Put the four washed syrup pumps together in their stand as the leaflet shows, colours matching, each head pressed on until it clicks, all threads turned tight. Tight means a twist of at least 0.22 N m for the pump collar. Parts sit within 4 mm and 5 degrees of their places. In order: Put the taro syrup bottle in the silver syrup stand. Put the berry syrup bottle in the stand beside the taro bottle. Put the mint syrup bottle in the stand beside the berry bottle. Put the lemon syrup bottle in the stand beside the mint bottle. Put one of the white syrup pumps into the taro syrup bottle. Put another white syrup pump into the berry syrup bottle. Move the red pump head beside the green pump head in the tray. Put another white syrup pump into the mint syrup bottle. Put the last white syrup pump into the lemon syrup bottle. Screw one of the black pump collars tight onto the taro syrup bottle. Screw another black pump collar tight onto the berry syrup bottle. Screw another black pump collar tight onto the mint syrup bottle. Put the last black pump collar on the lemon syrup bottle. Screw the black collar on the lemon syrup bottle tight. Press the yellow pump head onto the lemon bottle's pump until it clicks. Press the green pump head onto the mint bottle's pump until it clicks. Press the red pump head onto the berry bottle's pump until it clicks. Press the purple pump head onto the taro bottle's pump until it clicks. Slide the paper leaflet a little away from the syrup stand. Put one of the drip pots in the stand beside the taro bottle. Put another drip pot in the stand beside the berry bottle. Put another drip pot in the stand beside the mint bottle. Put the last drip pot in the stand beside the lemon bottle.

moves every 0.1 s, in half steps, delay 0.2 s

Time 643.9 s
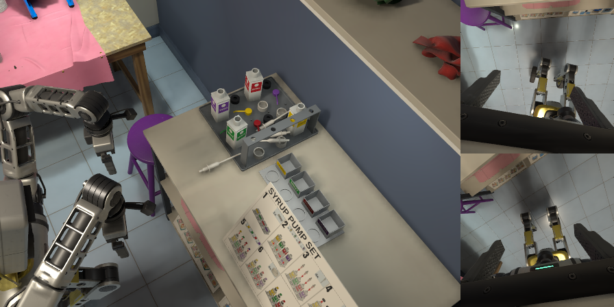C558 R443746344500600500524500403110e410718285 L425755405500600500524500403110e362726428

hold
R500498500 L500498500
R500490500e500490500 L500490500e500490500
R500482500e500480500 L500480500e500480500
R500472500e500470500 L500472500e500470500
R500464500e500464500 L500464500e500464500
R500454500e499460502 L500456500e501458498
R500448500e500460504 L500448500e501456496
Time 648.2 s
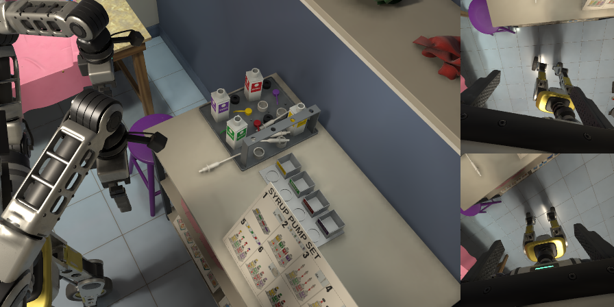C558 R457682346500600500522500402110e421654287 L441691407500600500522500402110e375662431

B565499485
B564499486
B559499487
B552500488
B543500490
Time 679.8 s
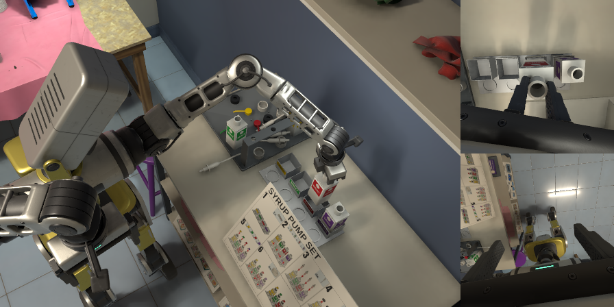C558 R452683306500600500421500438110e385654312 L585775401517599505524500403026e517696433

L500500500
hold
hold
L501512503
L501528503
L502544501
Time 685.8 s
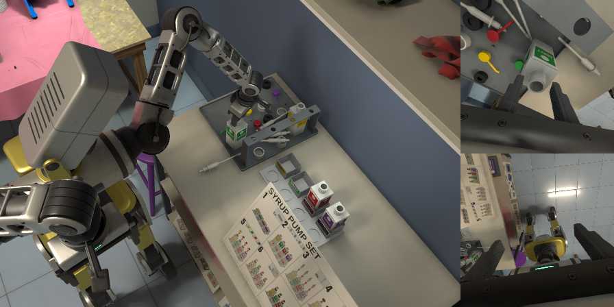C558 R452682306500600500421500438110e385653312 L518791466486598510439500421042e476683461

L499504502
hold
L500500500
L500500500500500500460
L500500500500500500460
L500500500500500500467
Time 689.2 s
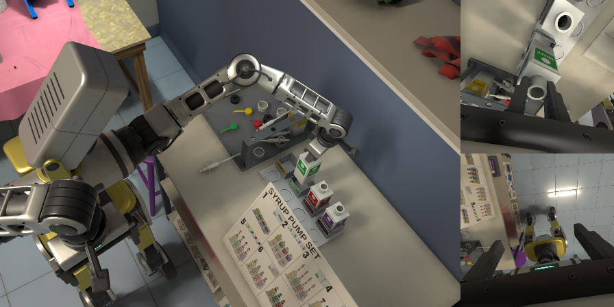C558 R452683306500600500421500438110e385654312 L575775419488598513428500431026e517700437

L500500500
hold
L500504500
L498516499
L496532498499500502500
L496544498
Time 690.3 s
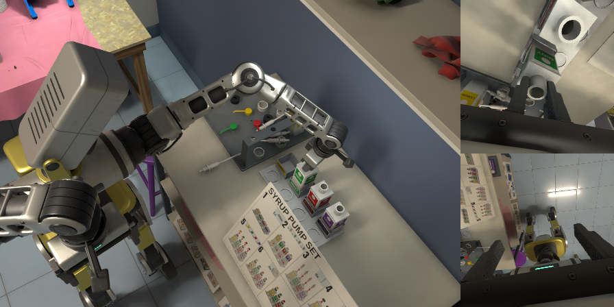C558 R452683306500600500421500438110e385654312 L574789419487598512428499431026e519708437

L500510500
hold
hold
L500504500500500500512
hold
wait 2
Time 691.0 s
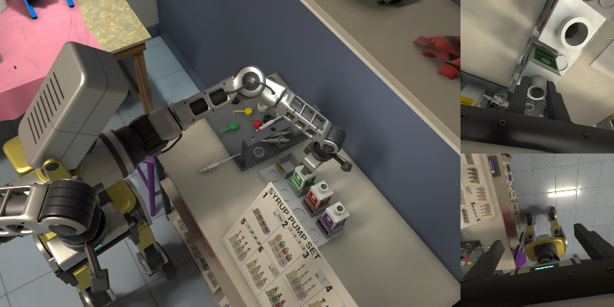C558 R452683306500600500421500438110e385654312 L574793419487598512428499431026e520710437

hold
hold
hold
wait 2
L503490499e500490496
L505474496e498482495
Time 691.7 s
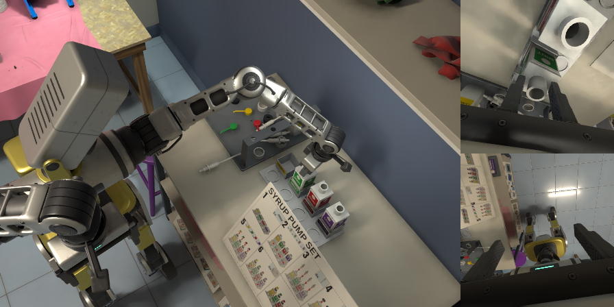C558 R452682306500600500421500438110e385654312 L574793419487598512428499431038e520710437

L505464498e493480501
L503462508498502499500e494484508
L503462529498504499500e485482517
L504462554497506496500e478478525
L501466581496508495500e473472531
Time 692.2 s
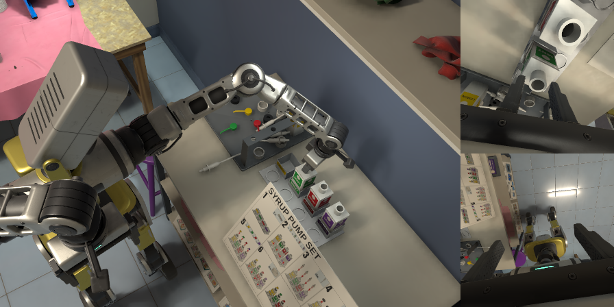C558 R452683306500600500421500438110e385653312 L575787419488599512428499431038e519707437

L500472604494512495500e467470533
L500478617494514495500e471478530
L497484623493514496500e475490527
L497488624493512496500
L497490624494512495500
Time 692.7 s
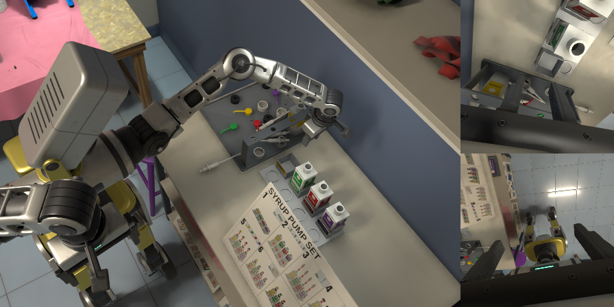C558 R452683306500600500421500438110e385654312 L576779442493599508422499438038e512700445

L496496617494512495500
L497500606496512495500
L499506585497510496500
L499510563497508496500
L499518538
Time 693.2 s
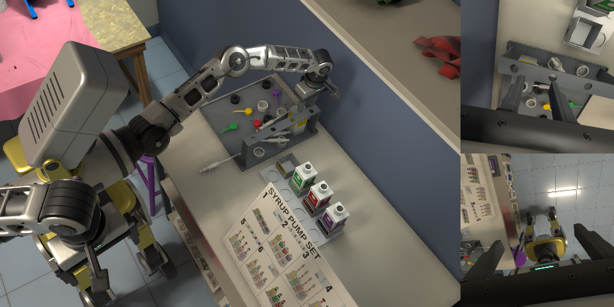C558 R452683306500600500421500438110e385653312 L575776473498600501415499447038e509706451

L500526518
L500524504
hold
hold
hold
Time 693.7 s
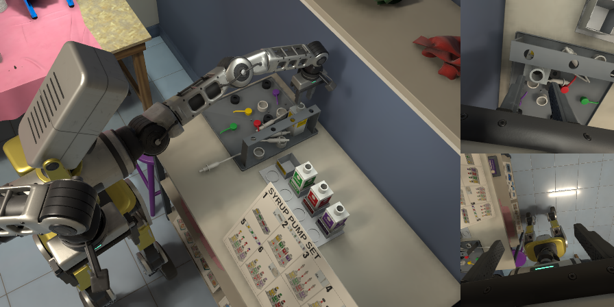C558 R452683306500600500421500438110e385653312 L575781482500600500413500450038e511714450

L500502500500502500504
L500518500
L500534500
L500544500
L500544500
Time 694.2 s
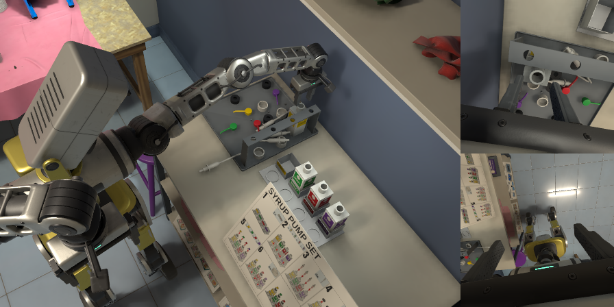C558 R452682306500600500421500438110e385653312 L575784482500600500413500451042e511715450

L500538500
L500528500
hold
L500504500
hold
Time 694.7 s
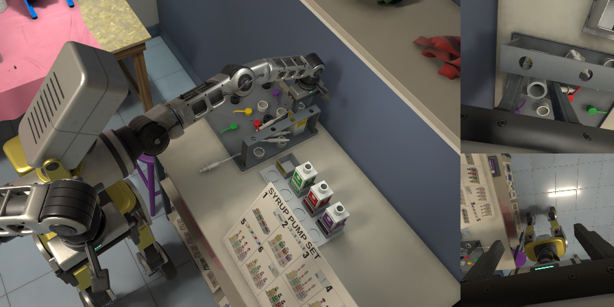C558 R452683306500600500421500438110e385653312 L575794482500600500413500451042e513721449

hold
L500500500500500500460
L500500500500500500460
L500500500500500500464
hold
hold
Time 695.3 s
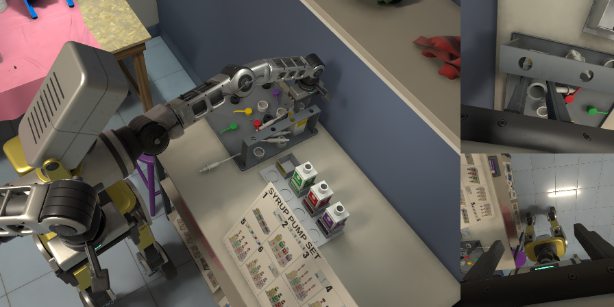C558 R452682306500600500421500438110e385653312 L575794482500600500413500451027e513721449

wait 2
L500494504
L498488508
L495490513
L495494518
L495496518
L494492515
L495486509
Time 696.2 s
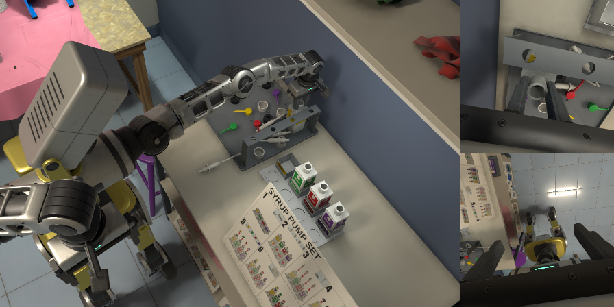C558 R452682306500600500421500438110e385653312 L574792485500600500413500451027e514722448

L497478505
L499470502
L500460500
L500452500
L497446501502498501500
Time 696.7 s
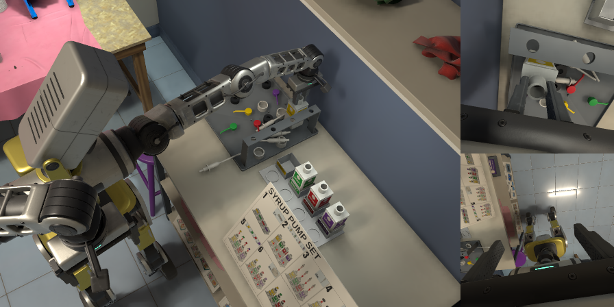C558 R452683306500600500421500438110e385653312 L573787487500600500413500451027e513721449

L491440500507500504500
L483432498512500508500
L476418485515500510500
L473408466517500511500
L478412439
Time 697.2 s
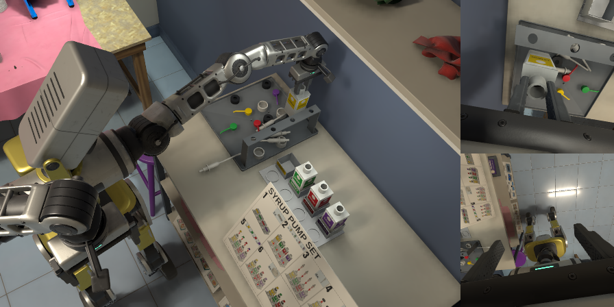C558 R452683306500600500421500438110e385653312 L572772487497600505413500451027e510709451

L486430414499500502500
L495460392489502494500
L502492379482502491500
L502526379480500490500e482480500
L499552389482500491500e492490498
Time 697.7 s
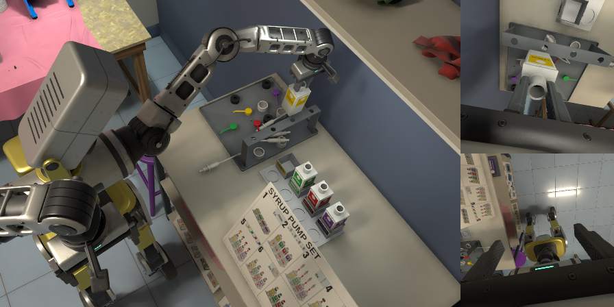C558 R452683306500600500421500438110e385653312 L567753469494599511413500451027e500688450

L492572406
L489580425
L489574447
L492560464
L494546481500502500500
